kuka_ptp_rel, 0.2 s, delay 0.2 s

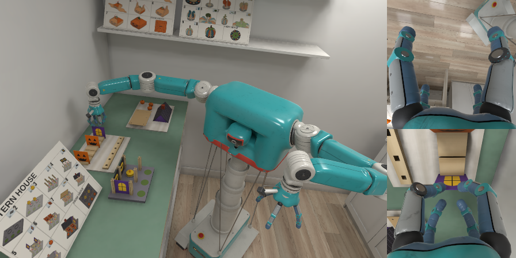R joints 54 80 -60 42 -81 83 -108, 426 -715 111, 1 1 -100, -16 -99 -1, 30, tips 0 -22 123, 22 0 123, 0 22 123, -22 0 123. L joints 79 83 -58 118 -74 97 -35, 385 327 265, 0 0 -100, 0 -100 0, 126, tips 0 73 123, 73 0 123, 0 -73 123, -73 0 123. Torso joints 457. Base. Camera 996 384 934, -66 -48 -58, -64 76 10

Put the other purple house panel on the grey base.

R: PTP_REL {A1 -0.86, A2 -1.06, A3 -0.05, A4 -0.97, A5 0.12, A6 -1.16, A7 -0.44}
R: GRIP(14.7)
R: SET_thumb({thumb_x 0.0, thumb_y 3.5, thumb_z 0.1})
R: SET_index({index_x -3.5, index_y 0.0, index_z 0.2})
R: SET_middle({middle_x 0.0, middle_y -3.8, middle_z 0.2})
R: SET_ring({ring_x 2.8, ring_y 0.0, ring_z 0.2})
L: PTP_REL {A1 -0.01, A2 0.05, A3 0.02, A4 0.05, A5 0.02, A6 -0.02, A7 0.00}
